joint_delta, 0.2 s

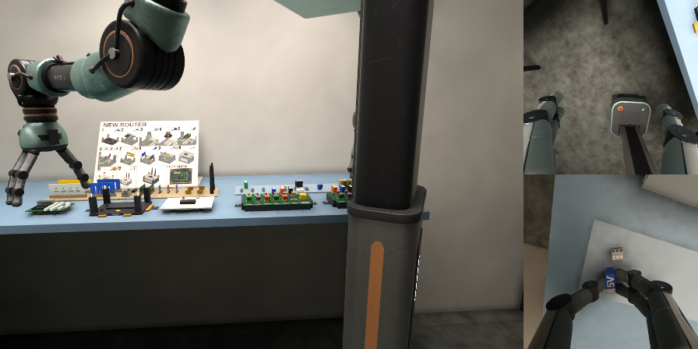R joints -31 52 44 91 -42 -110, 86 -689 35, 1 0 -100, 61 79 0, 9, tips 0 -13 145, 12 12 146, -12 13 146. L joints 24 0 69 0 -93 90, 545 237 155, 0 0 -100, 0 -100 0, 126, tips 0 75 145, 12 -74 147, -12 -74 147. Torso joints 937. Base. Camera -186 606 334, 48 -85 -21, -87 -49 -1

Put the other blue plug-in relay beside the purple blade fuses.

R408548595543531578491t500506498i500495498m500495498 L500500501500500500500 B500500500
